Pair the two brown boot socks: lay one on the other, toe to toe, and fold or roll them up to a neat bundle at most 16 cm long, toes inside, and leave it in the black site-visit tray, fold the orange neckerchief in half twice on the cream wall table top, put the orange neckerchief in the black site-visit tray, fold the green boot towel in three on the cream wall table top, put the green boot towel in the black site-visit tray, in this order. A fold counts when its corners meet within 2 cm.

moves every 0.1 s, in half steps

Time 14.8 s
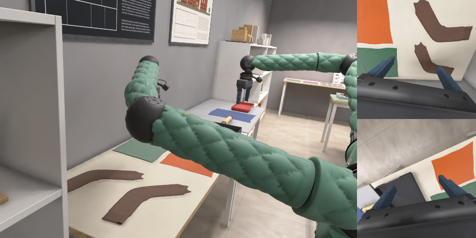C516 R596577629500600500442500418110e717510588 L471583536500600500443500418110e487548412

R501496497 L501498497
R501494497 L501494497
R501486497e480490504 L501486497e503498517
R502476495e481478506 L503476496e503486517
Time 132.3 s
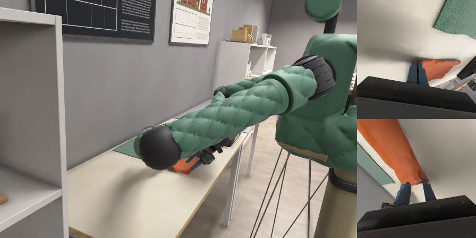C516 R524645552444579525557559442030e576574658 L496652559535585539530450581002e496568418

R502512499539458508500e455454472
R502508499532468505500e463462475
R503506501524478502500
R503502501513490502500
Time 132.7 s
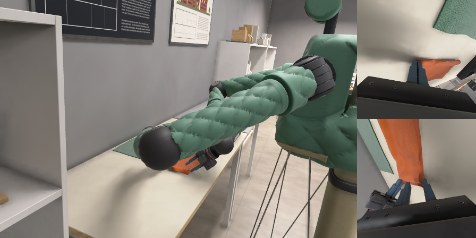C516 R524647551436571529564571470030e568566653 L496652559535585539530450581002e496568418

hold
R503496501500500500500
hold
R503498501500500500496
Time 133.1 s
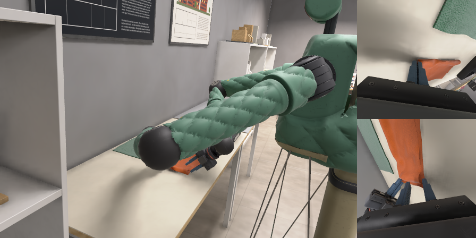C516 R524647551435571529564571471030e567565653 L496651559535585539530450581002e496568418

R498504501
R495508503
R491508505
R490506508
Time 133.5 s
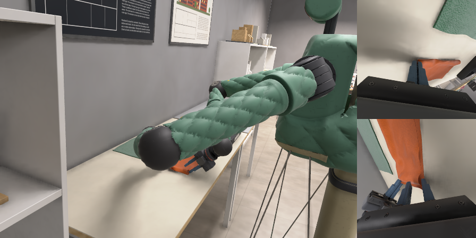C516 R522649552436571529564571471026e567566653 L496652559535585539530450581002e496568418

R488504507500500500500
R488500507
R490498506
R491498505
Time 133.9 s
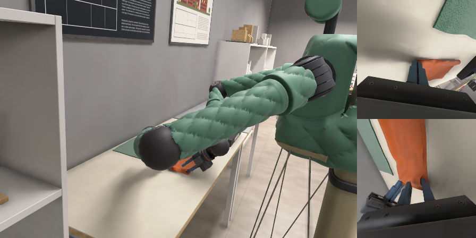C516 R519650553436571529564571471026e568565653 L496652559535585539530450581002e496568418

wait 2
R503496501
hold
R503498501500500500474
R503498501
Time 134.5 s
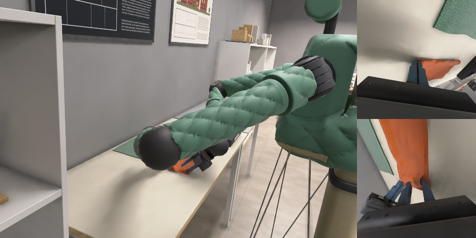C516 R519650554436571529565571471026e568565654 L496652559535585539530450581002e496568418

hold
hold
hold
hold
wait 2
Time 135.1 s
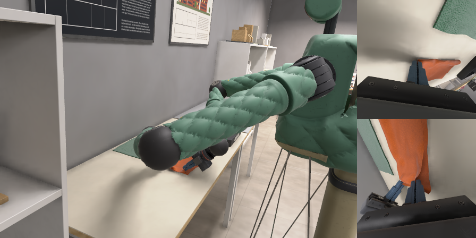C516 R519650554436571529565571471002e568565654 L496652559535585539530450581002e496568418

R506488494e493492495
R509478488
R510476485
R511478483
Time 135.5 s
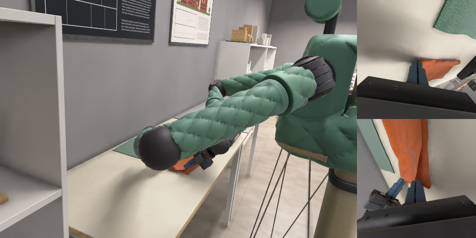C516 R520647552436571529565571471002e566564652 L496652559535585539530450581002e496568418

R511482478
R509486475
R509490475
R509492475
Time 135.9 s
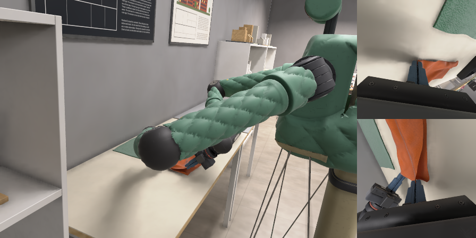C516 R521644546436571529564571471002e564565649 L496652559535585539530450581002e496568418

R507494484
hold
hold
hold
hold
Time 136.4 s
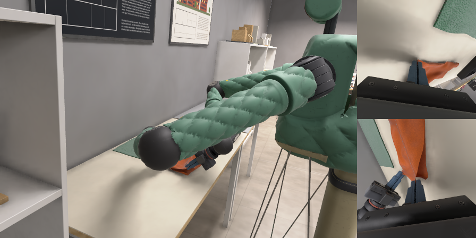C516 R521644545436571530564571471002e563566647 L496652559535585539530450581002e496568418

R504506500
R505518502
R508520510e506504506
R511516515
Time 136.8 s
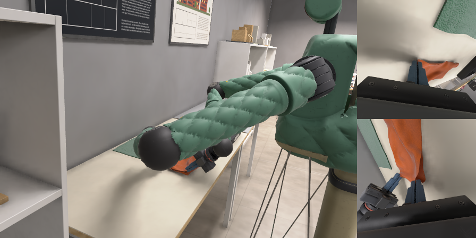C516 R522647546436571529564571471002e564567647 L496652559535585539530450581002e496568418

R511514516
R511514516
R508508510
hold
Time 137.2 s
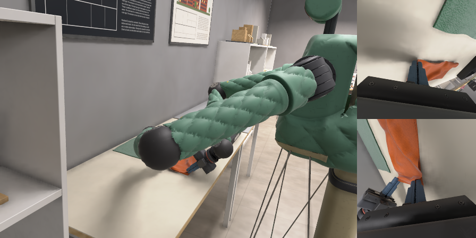C516 R523650549436571529564571471002e566568650 L496652559535585539530450581002e496568418

hold
hold
R503498501500500500517
hold
hold
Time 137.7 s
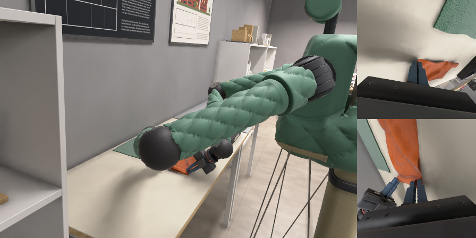C516 R523650548436571529564571471016e566568650 L496652559535585539530450581002e496568418

hold
R504494500
R513484495
R525474491496504500500
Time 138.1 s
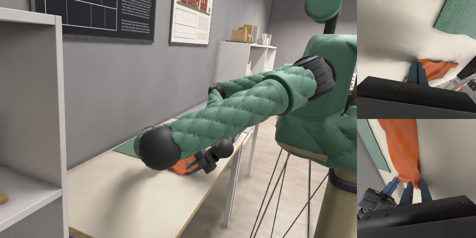C516 R524649548436571529565571471019e566568650 L496652559535585539530450581002e496568418

R526468490477520497500e521520518
R521468493459538493500e543542531
R510472497454548491500e552558533
R503478498453552490500e555566524
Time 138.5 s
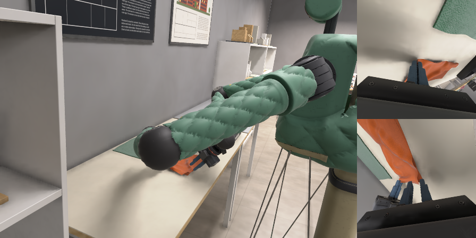C516 R528643546446580525556557440019e573576655 L496651559535585539530450581002e496568418

R498484501455556489500e553566516
R497486502458558487500e551564508
R494488501463560486500e546564500
R492492502464560485500e542562493
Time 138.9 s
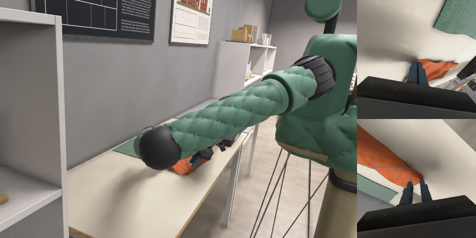C516 R527640546463591517526528408019e584590656 L496651559535585539530450581002e496568418

R490496503466562485500e538562486
R489498504470564483500e534560479
R489500504475564480500e527556471
R489500504477562479500e524552468
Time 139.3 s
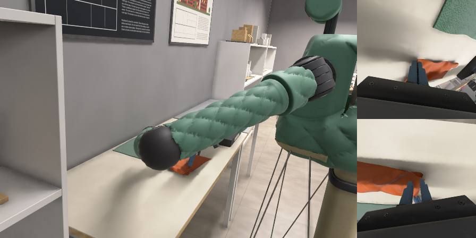C516 R524640547483598508482505402019e592603652 L496651559535585539530450581002e496568418

R489500504483554482500e517540470
R493500504489542485500e502514483
R497498502494522494500e493496495
hold
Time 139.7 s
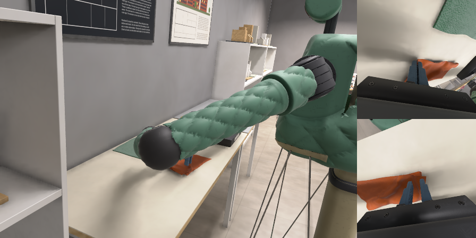C516 R522641548495600502453500412019e594607649 L496652559535585539530450581002e496568418

R503496501500500500500
hold
R502498499500500500518
R495502491
R489506484501498497500
